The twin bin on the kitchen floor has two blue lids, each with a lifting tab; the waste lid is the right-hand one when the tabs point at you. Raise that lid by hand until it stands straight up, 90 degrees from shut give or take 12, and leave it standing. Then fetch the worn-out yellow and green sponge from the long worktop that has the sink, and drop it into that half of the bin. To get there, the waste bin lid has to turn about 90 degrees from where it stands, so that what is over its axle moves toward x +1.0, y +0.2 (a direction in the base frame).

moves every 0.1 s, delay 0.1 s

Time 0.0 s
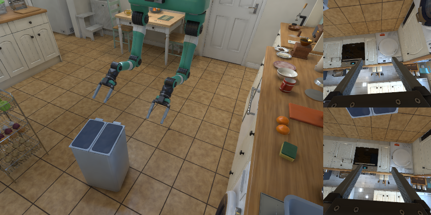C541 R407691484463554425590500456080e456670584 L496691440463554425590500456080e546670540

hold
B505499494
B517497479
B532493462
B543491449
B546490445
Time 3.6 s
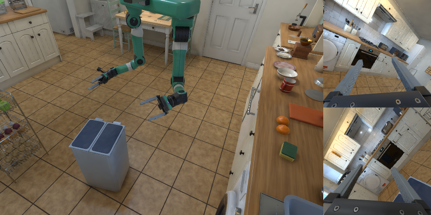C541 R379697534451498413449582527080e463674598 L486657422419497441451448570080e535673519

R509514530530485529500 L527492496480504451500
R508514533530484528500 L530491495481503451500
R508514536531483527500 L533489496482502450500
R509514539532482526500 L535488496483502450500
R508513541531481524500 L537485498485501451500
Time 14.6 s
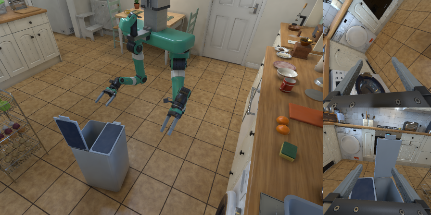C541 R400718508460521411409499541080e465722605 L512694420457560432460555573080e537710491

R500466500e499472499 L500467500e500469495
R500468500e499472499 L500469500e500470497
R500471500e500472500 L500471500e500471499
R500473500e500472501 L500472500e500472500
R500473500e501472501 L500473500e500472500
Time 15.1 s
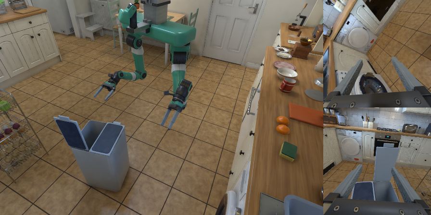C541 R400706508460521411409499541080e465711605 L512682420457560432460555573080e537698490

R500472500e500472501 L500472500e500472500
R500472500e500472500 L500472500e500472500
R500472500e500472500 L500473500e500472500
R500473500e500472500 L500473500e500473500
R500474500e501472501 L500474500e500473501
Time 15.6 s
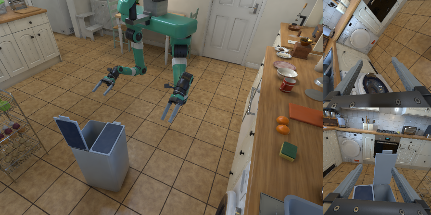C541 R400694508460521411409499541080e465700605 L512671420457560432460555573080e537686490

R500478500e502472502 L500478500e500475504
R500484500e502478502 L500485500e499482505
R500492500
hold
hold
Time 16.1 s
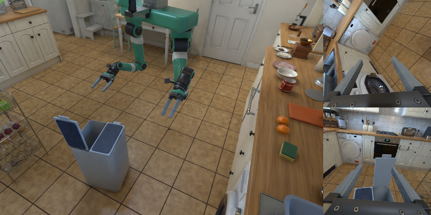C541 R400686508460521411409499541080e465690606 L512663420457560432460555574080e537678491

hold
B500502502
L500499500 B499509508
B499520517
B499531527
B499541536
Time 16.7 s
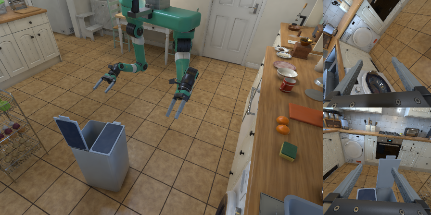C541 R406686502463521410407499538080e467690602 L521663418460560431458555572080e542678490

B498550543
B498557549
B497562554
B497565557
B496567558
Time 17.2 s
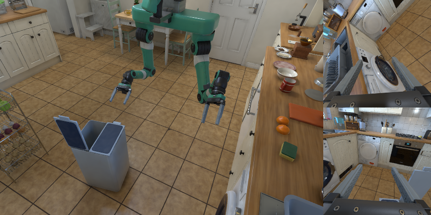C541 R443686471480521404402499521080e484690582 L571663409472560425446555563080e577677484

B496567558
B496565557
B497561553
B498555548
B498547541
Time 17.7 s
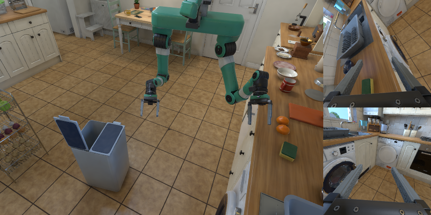C541 R494686443500521402400499500080e511690561 L632663409489560420434555551080e622677484

B498539534
B499529525
B500518516
hold
hold
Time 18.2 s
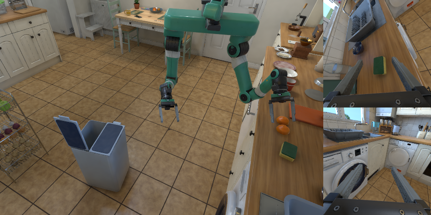C541 R520686435510521403400499490080e527690552 L660663414497560420429555544080e646677488

hold
hold
hold
hold
L504506496504500502500
L509512492507500504500
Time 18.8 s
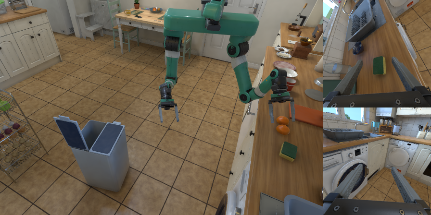C541 R519686435510521403400499490080e527690552 L659663414497560420429555544080e646677488

L514520486512500507500
L518525483516500509500
L520528481519500511500
L522529480520499512500
L522530480520499512500
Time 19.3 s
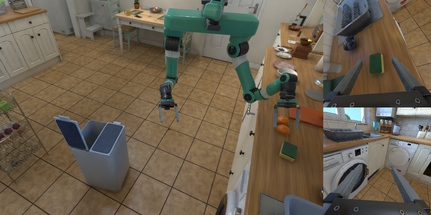C541 R519686435510521403401499490080e527690552 L665671409490572431425540552080e651672483

L522529480520499511500
L522529481519499511500
L521526482518499510500
L517522485515499508500
L513516489511500506500
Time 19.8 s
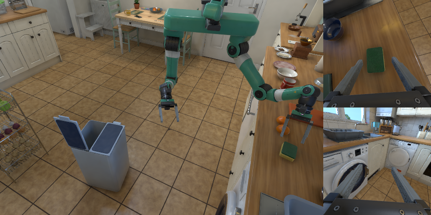C541 R519686435510521403401499490080e527690552 L674683401477585453420511559080e659657473

L508510494507500504500
hold
L501502499501499500500
hold
hold
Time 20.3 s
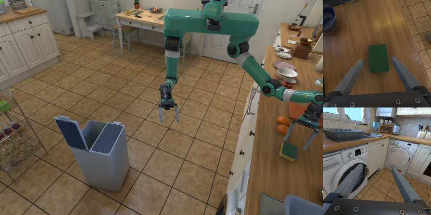C541 R519686435510521403401499490080e527690552 L677687398472588462420500559080e662647468

hold
L497513497
L494526494
L492535492
L492535492500500500460
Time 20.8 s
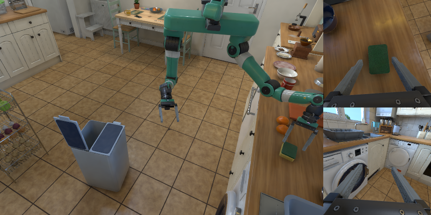C541 R519686435510521403400499490080e527690552 L677689397472588462419500559080e661649468

L494526494500500499460
L497517497500500499460
L499508499500500499463
L499505500500500500500
hold
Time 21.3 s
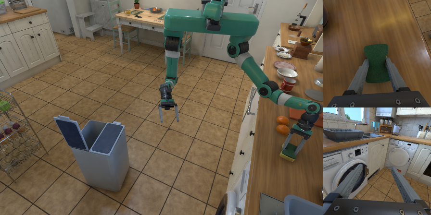C541 R519686435510521403400499490080e527690552 L674699394473588462419501559038e659650468

hold
hold
L499504501501500500496
hold
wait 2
L499489502
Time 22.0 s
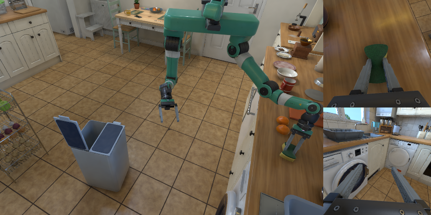C541 R519686435510521403400499490080e527690552 L674699394473588462420501559029e659650468

L498474503499500499500
L495462506495500497500
L492458511490500494500
L489461516486500491500
L486466521483500489500
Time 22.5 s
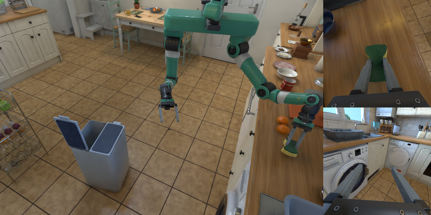C541 R519686435510521403400499490080e527690552 L673688396476587456420508559028e658654470

L485469523481500488500
L484471524480500487500
L483472524479500487500
L483472524479500487500
L483472525479500487500
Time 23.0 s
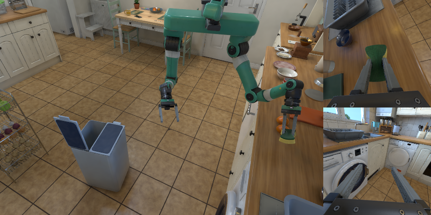C541 R519686435509521403400499490080e527690552 L667675406492574434423538552028e651670480

L484472524479500487500
L485475522482500488500
L488479518485500490500
L492485513489500493500
L495491507
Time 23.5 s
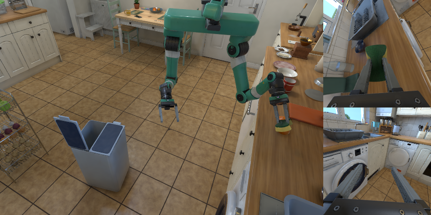C541 R519686435510521403400499490080e527690552 L661666414502557418431560540028e643681492

L498496503
hold
hold
hold
B502497496
B505491489
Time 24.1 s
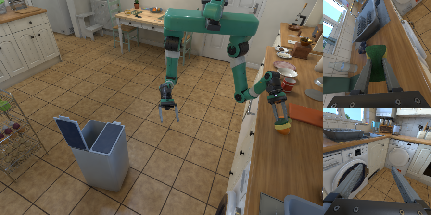C541 R519686435509521403400499490080e527690552 L660664416504552415433565536028e642682495

B508485480
B512480472
B515474464
B511470457
B501467450
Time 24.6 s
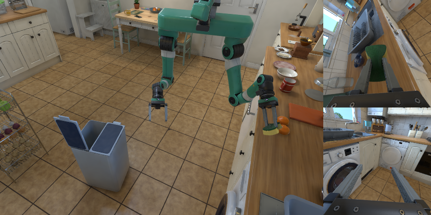C541 R499686436500521402400499500080e519690552 L637664403496552415437565543028e629682486

B493464443
B492459437
B494454433
B497449428
B499444424
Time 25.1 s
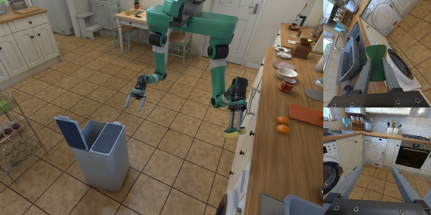C541 R459686462478521405403499523080e506690568 L587664399476552418448565556028e599682480

B503440421
B507436418
B511434417
B515434416
B520434416
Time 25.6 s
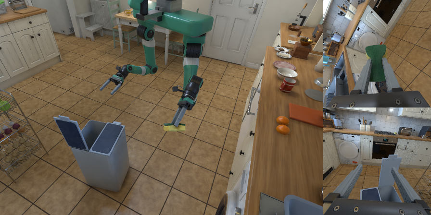C541 R415686501453521414412499548080e488690593 L521664405455552427465565568028e550682481

B524436417
B527438419
B529441422
B529444425
B528448429
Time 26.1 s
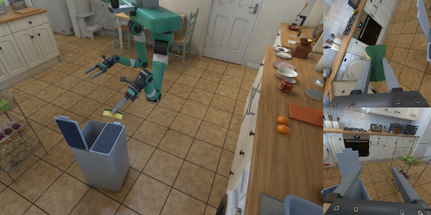C541 R369686555427521435433499574080e469690615 L437664429434552446490565576028e495682490

B526451434
B524455439
B521460445
B519465452
B517470459
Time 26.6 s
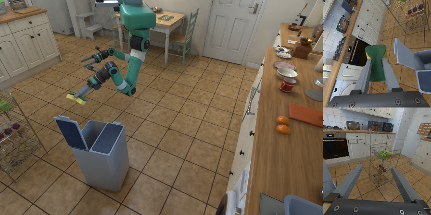C541 R346686597414521453452499588080e458690634 L384664460423552463507565576028e452682506

B514476467
B511482474
B507487482
B504493491
hold
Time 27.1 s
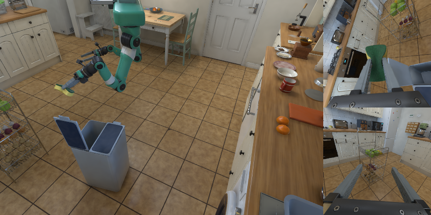C541 R340686618410521462461499592080e454690644 L363664477420552471515565575028e434682517

hold
hold
hold
hold
L494515503504501498500
L488532506508502496500
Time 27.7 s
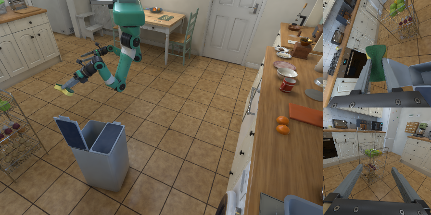C541 R340686618410521462461499592080e454690644 L363664477420552471515565575028e433682518

L483551511512503494500
L481562514514503493500
L483569517515502491500
L486572518515501491500
L490574519515501490500
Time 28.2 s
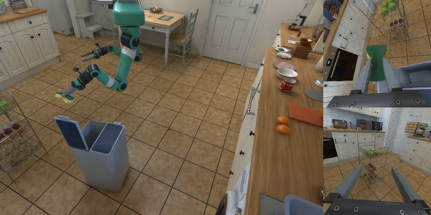C541 R340686618410521462461499592080e454690644 L357683481423562483522551583028e435685523

L494574520514500490500
L497574521513500490500
L500574521512499490500
L504574521512498490500
L507574520511498490500
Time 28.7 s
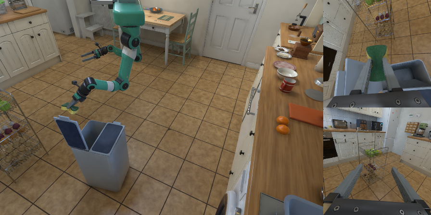C541 R340686618410521462461499592080e454690644 L354713489433574496528530591028e438687528

L509574519511497490500
L511573518510496490500
L514573516509495489500
L516573515508494489500
L519572512506494489500
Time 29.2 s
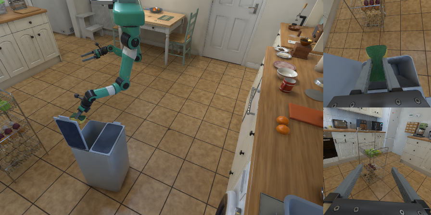C541 R340686618410521462461499592080e454690644 L357743496444583506527512596028e439688531

L521570509505493489500
L521561505504493490500
L519550504503493491500
L514531502
L508516501
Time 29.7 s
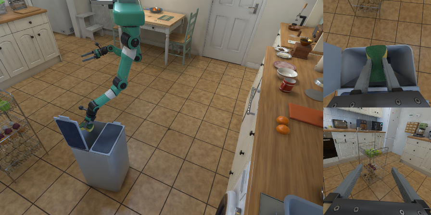C541 R340686618410521462461499592080e454690644 L365770500456589508519501598028e434686528

hold
hold
hold
hold
L500499500500500500540
L500499500500500500540
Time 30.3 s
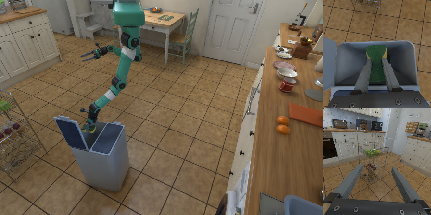C541 R340686618410521462461499592080e454690644 L367774500458590507517500599028e433685527

L500498500500500500540
L500496501500500500536
L501489505
L502479509
L503468514
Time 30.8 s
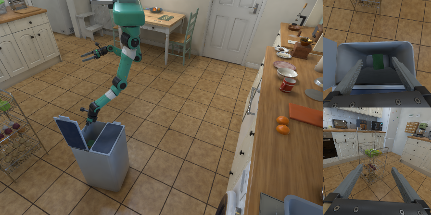C541 R340686618410521462461499592080e454690644 L367772501458590507517500599080e434686528

L504462517
L504463516
L503469514
L502480509
hold
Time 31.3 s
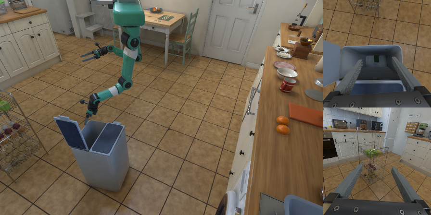C541 R340686618410521462461499592080e454690644 L368758507458591507517500599080e442689535

hold
hold
L500499500
hold
hold
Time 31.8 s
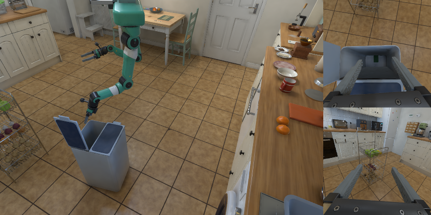C541 R340686618410521462461499592080e454690644 L369757507458591507517500599080e443689536

hold
hold
hold
hold
hold
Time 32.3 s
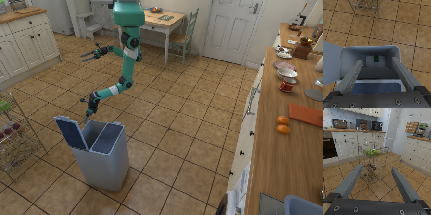C541 R340686618410521462461499592080e454690644 L369757507458590507517500599080e443689536

done
